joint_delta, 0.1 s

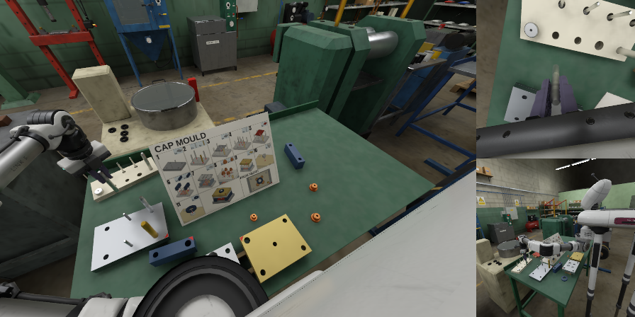R joints -68 101 92 88 -100 -88 -56, 758 227 135, 1 1 -100, 60 -80 0, 13. Torso joints 674. Base. Head -26 47. Camera 242 -35 606, 62 -30 -73, -43 -90 0

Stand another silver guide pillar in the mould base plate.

R410504494597496510494487 B500500500
